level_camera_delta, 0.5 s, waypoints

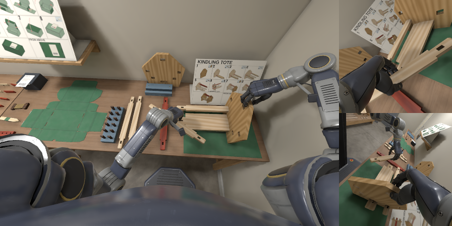R 368 476 326, -4 100 0, -99 -4 9, 12, tips 15 32 124, 25 59 125, 7 59 125, -10 42 56, -22 42 51. L 39 627 302, 1 100 2, -63 2 -78, 30, tips 15 -21 124, 20 -66 125, 4 -66 126, -13 -66 122, -28 -62 109. Base. Head 4 60. Camera 1605, 0 87 50, 100 0 0

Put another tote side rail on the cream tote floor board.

R501507500499500499489t503531486i496484494m498486492r500500500l501500500 L578509476501460498486t499468489i500518494m500510496r501505499l500500500 B500500500 E499500
